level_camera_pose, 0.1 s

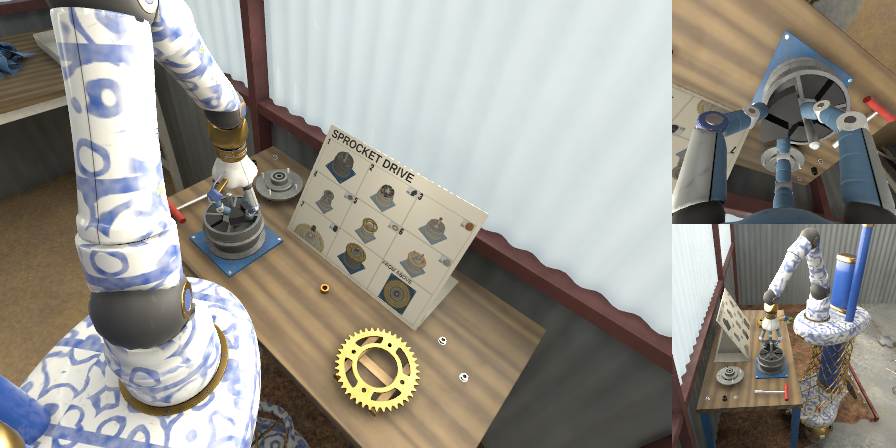R -175 613 629, 0 100 1, -72 0 69, 42, tips 0 -29 146, 25 14 146, -26 14 147. Base. Camera 756, 5 72 69, 100 -7 0
R456653407500600501428500569042t500500500i500500500m500500500 B500500500

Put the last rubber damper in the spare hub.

R456656407500600501427499569027t500506498i494496498m506496498
